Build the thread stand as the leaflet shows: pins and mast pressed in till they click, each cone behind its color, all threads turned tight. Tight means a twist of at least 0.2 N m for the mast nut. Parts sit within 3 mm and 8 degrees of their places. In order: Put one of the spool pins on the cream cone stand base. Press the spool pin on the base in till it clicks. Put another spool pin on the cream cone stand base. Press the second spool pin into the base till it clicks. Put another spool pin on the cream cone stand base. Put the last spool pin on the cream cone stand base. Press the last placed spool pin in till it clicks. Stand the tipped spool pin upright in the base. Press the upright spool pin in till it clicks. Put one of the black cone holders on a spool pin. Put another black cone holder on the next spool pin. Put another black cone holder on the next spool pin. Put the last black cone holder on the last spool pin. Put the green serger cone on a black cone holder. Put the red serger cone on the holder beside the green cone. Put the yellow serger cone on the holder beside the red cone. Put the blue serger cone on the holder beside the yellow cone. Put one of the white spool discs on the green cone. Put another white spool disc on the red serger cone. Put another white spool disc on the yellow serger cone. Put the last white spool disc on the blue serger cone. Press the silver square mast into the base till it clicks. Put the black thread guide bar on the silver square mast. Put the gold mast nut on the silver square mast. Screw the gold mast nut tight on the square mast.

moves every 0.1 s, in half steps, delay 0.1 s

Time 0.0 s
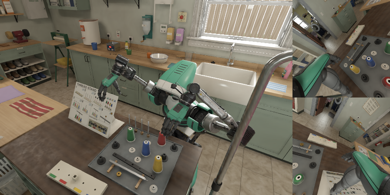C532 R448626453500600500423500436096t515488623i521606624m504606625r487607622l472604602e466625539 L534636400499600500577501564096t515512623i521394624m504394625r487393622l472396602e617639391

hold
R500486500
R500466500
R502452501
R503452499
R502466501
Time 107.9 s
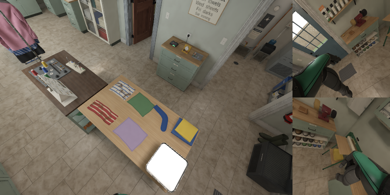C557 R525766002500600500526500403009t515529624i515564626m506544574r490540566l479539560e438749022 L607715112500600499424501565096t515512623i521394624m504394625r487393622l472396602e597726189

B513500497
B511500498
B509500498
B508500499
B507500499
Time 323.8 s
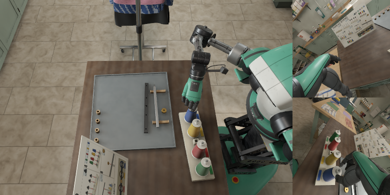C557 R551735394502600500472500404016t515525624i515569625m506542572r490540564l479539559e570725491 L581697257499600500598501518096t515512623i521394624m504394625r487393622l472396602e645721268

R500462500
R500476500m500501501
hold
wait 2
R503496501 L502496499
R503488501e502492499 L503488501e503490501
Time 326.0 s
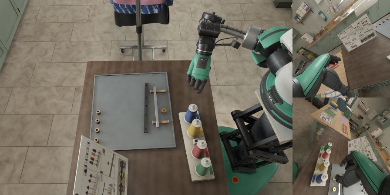C557 R552697394501600499472500404017t515525624i515569625m506544574r490540566l479539560e575697484 L582667257499600500598501517096t515512623i521394624m504394625r487393622l472396602e646692271

R500456500e508460494 L498456501e500456504
R500456500e508462494 L500456500e498458505
R500454500e508458494 L500454500e502454504
R500456500e509456496 L500454500e502454504
R500456500e507458497 L498456501e502454504
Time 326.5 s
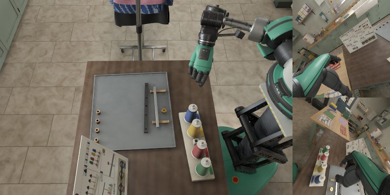C557 R552686394501600499472500404017t515525624i515569625m506544574r490540566l479539560e577687482 L582655257499600500598501517096t515512623i521394624m504394625r487393622l472396602e646679272

R498458501e506462495 L498460501e502458504
R498458501e506462495 L499458498e502458504
R498454501e506458495 L497454499e500454504
R500454500e506456493 L498452501e500452504
R500452500e504456494 L500452500e497452504
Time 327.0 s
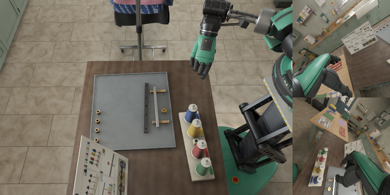C557 R552674394501600499472500404017t515525624i515569625m506544574r490540566l479539560e579676481 L581644257499600500598501518096t515512623i521394624m504394625r487393622l472396602e646668273

R500458500e504462494 L500456500e497456504
R498460501e504464494 L498460501e497458504
R497462499499500498500e504464494 L498462501e501460502
R500468500e505468497 L500468500e506464499
R500478500e502480495 L500478500e504474500
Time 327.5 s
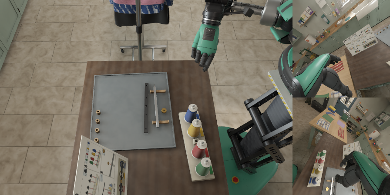C557 R552663394502600499472500404017t515525624i515569625m506544574r490540566l479539560e580666480 L581633257499600500598501517096t515512623i521394624m504394625r487393622l472396602e645656274

R500488500e499494494 L500486500e500484500
Re497504495
hold
L498498501
hold
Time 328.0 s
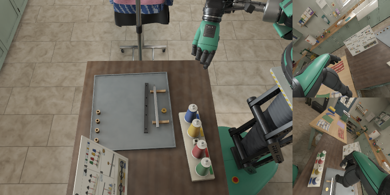C557 R552661394502600499472500404017t515525624i515569625m506544574r490540566l479539560e580664479 L581630257499600500598501518096t515512623i521394624m504394625r487393622l472396602e646653274

hold
R503476501
R501456502
R500448500
R500456500
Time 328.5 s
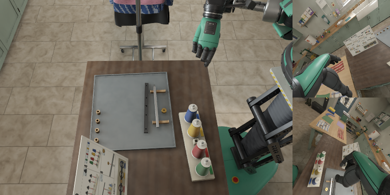C557 R552656394502600499472499404017t515525624i515569625m506544574r490540566l479539560e579662478 L581630257499600500598501518096t515512623i521394624m504394625r487393622l472396602e646653274

R502472499
hold
hold
R500498500
Rt500499500
R500498500t500496501i500505501m499500504
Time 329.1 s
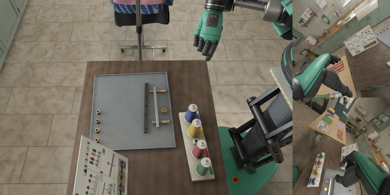C557 R552650394502600499472500404017t515525624i515569625m506544574r490540566l479539560e579658475 L581630257499600500598501518096t515512623i521394624m504394625r487393622l472396602e646653274

Rt500485502i501514502m499505523
Rt500474501i505527501m498527544
Rt500470498i505529498m498551544
Rt500477497i506521497m498552526
Ri505510498m503534507
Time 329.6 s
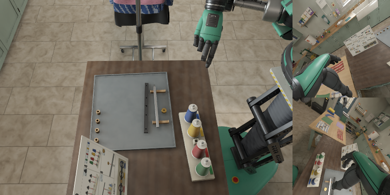C557 R552650394502600499472500404078t515496625i520600626m503580623r490540566l479539560e578658475 L581630257499600500598501518096t515512623i521394624m504394625r487393622l472396602e646653274

Rm503518500
hold
hold
R491520509499508498500t500503501i500498501m500496500
R480546518496516497500t500508501i500492501m500490500
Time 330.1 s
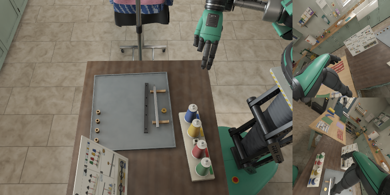C557 R551651394502600499472500404096t515488623i524606624m507606625r490540566l479539560e578658475 L581630257499600500598501518096t515512623i521394624m504394625r487393622l472396602e646653274

R469574528496526495500t500511501i500489501m500488500
R461588534493532494500t500512500i500488500m500488500
R457598536492536493500t500512500i500489500m500488500
R457600536490536493500t500512500i500489500m500488500
R457602536493536494500t500514500i500488500m500488500
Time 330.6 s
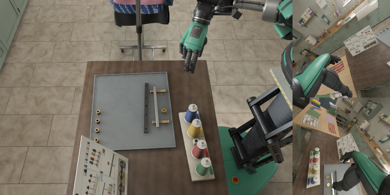C557 R543672401506600493448497415068t515505624i524589626m506588625r490540566l479539560e584669486 L581630257499600500598501518096t515512623i521394624m504394625r487393622l472396602e646653274

R458600537493536494500t500512500i500489500m500488500
R458600537492536493500t500511500i500488500m500488500
R455600536490536493500t500509500i500488500m500488500
R455602536491536495500t500509500i500488500m500493500e535526528 L500500500
R458602537493536494500t500509500i500494500m500495500
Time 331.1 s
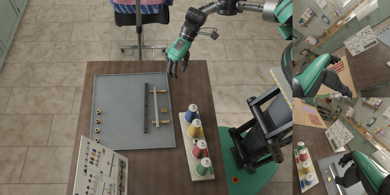C557 R532698410508598483423495436032t515522624i524570626m506569625r490540566l479539560e594680496 L581630257499600500598501518096t515512623i521394624m504394625r487393622l472396602e646653274

R458600537493536494500t500503500i500496500m500497500
R459602535493536494500t500503500m500497500
R457602536493538494500t501503499i500497499m500498499
R457602536490538493500t500502500i500500499m500499500
R457602536490536493500t500501500i500501500
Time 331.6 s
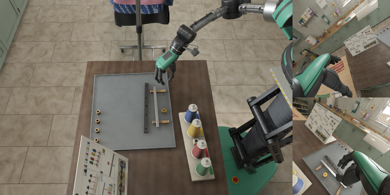C557 R521725419506596474407497464019t515529624i524563625m506564625r490540566l479539560e601687500 L581630257499600500598501518096t515512623i521394624m504394625r487393622l472396602e646653274

R459600535493536494500
R461600534493534494500
R467596529494530496500
R478582519496520497500
R488560508e499516485
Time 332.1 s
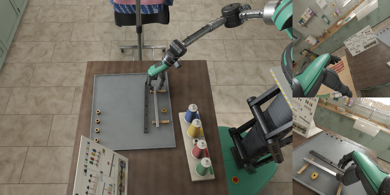C557 R511750427503594466400500492020t515529624i524565625m506564625r490540566l479539560e603696496 L581630257499600500598501518096t515512623i521394624m504394625r487393622l472396602e646653274

R496532500500504500500e498506492
hold
hold
R500498500
R500500500
R499512498
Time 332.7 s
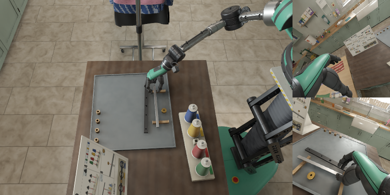C557 R510756428502594466400501495020t515529624i524565625m506564625r490540566l479539560e603698493 L581630257499600500598501518096t515512623i521394624m504394625r487393622l472396602e646653274

R501526497499500498500
R501536497
R500536500
R500528500
R502520499
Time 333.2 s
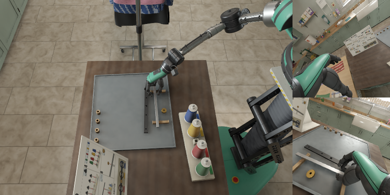C557 R510762427503594466400502495020t515529624i524565625m506564625r490540566l479539560e603700491 L581630257499600500598501518096t515512623i521394624m504394625r487393622l472396602e646653274

R502510499
R501504502
hold
hold
Rt500502500i500497500m500497500
Rt500505500i500495500m500495500
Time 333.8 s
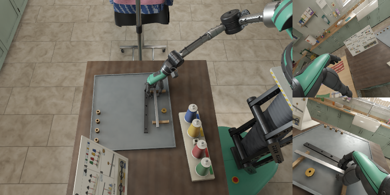C557 R511765427503594466400501495020t515529624i524565625m506564625r490540566l479539560e604701490 L581630257499600500598501518096t515512623i521394624m504394625r487393622l472396602e646653274

R500500500i500495500m500495500
Rt500504500i500494500m500495500
Rt500504500i500494500m500495500
Rt500499500i500494500m500499500
Rt500504499i499498499m500498499
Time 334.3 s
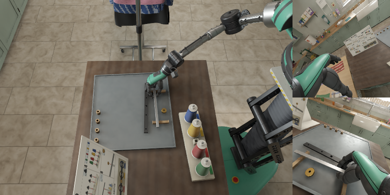C557 R511765427503594466400501495009t515533625i524558626m506558626r490540566l479539560e604701490 L581630257499600500598501518096t515512623i521394624m504394625r487393622l472396602e646653274

Rt501512496i499496497m500495497r500501498l500500498
Rt502519494i498494497m499493496r500500497
Rt502518494i499493497m499492496r500500497l501500497
Ri498492497r500500497
Rr500500497l501501498
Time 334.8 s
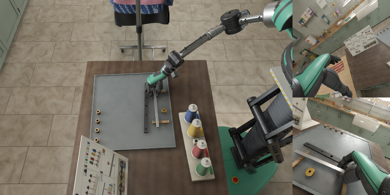C557 R511765427503594466400501495007t515535624i524557625m506557625r490540563l479539557e604701490 L581630257499600500598501518096t515512623i521394624m504394625r487393622l472396602e646653274

Rr500500497l501501498
Rr500500497l500500498
Rl500500498
Rr500501498l501498500
hold
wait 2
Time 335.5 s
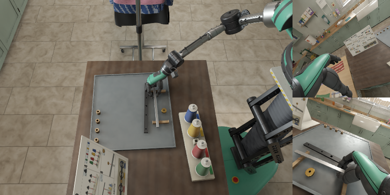C557 R511765427503594466400501495007t515535624i523557625m506557625r491541558l480538554e604701490 L581630257499600500598501518096t515512623i521394624m504394625r487393622l472396602e646653274

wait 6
R500474500
R501448497501498502500
R500428487505494506500
R503426470510488511500
R503438454515482517500
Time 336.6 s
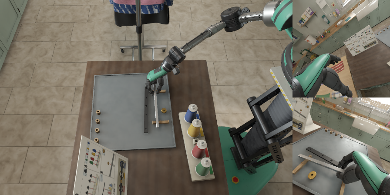C557 R511755426501595468400499492007t515535624i523557625m506557625r491541558l480538554e603699492 L581630257499600500598501518096t515512623i521394624m504394625r487393622l472396602e646653274

R504456443519478522500
R507468439520476524500
R505466440521476526500
R509468443521476526500e485496483
R511468444520478524500e485496483
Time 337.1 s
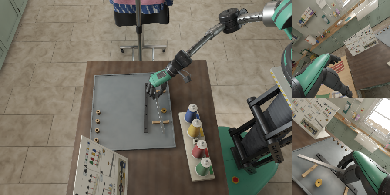C557 R511744412486598484406482471007t515535624i523557625m506557625r491541558l480538554e600698489 L581630257499600500598501518096t515512623i521394624m504394625r487393622l472396602e646653274

R514470445518478525500e487498482
R517470446518476525500
R517470448520476524500
R520470449520478524500
R524470451521478526500
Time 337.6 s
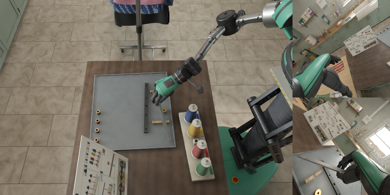C557 R514737398467594497420470448007t515535624i523557625m506557625r491541558l480538554e597698485 L581630257499600500598501518096t515512623i521394624m504394625r487393622l472396602e646653274

R527470454521476526500
R530470455520476524500
R531470457520476524500
R533472458520478524500
R536472459520478524500
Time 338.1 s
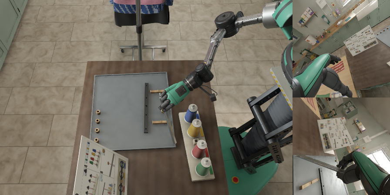C557 R520728387447585504440466427007t515535624i523557625m506557625r491541558l480538554e595698481 L581630257499600500598501518096t515512623i521394624m504394625r487393622l472396602e646653274

R539470460520476524500
R539470462521476526500e489488494
R543472464521476526500e489488494
R546472467520478524500e490490493
R551474467520476524500e491492495
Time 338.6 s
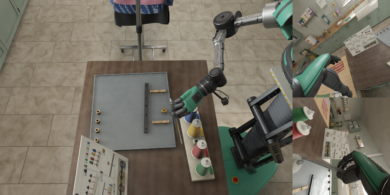C557 R530721377428570506464471411007t515535624i523557625m506557625r491541558l480538554e592696479 L581630257499600500598501518096t515512623i521394624m504394625r487393622l472396602e646653274

R552472469520476524500
R554472470520476524500
R557472471520478524500
R560472472520478524500
R561474474520476524500
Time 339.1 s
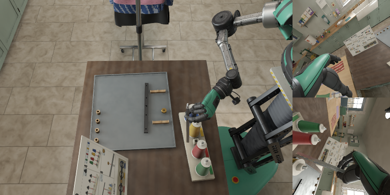C557 R543713369414552501489483402007t515535624i523557625m506557625r491541558l480538554e590694478 L581630257499600500598501518096t515512623i521394624m504394625r487393622l472396602e646653274

R560476476520476524500
R556484478520478524500
R543506482515484517500
R528524489510490511500e500504496
R514524496
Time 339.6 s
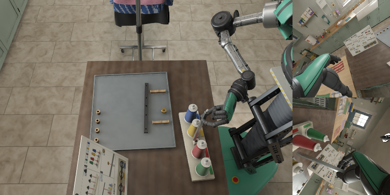C557 R556710363407535491509498400007t515535624i523557625m506557625r491541558l480538554e588692475 L581630257499600500598501518096t515512623i521394624m504394625r487393622l472396602e646653274

R504508498501498502500
hold
hold
R503506501500498496500
R504512503500498491500
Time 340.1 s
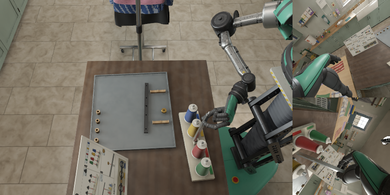C557 R557712363407534490510499401007t515535624i523557625m506557625r491541558l480538554e588693475 L581630257499600500598501518096t515512623i521394624m504394625r487393622l472396602e646653274

R504512503
R500508500501500497500
R497506499
R495506498
R495504498
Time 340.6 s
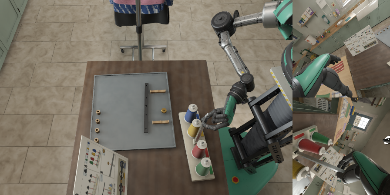C557 R557715363408538490511500401007t515535624i523557625m506557625r491541558l480538554e589693475 L581630257499600500598501518096t515512623i521394624m504394625r487393622l472396602e646653274

R496504497
hold
R497504499
R497506499
R500508500
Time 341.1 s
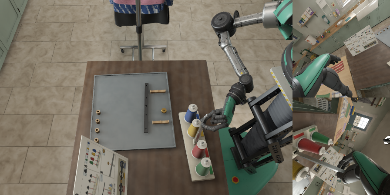C557 R556715362408538490511499401007t514535624i523557625m506557625r491541558l480538554e589693475 L581630257499600500598501518096t515512623i521394624m504394625r487393622l472396602e646653274

R501510502
R502512504
hold
hold
hold
R499498503
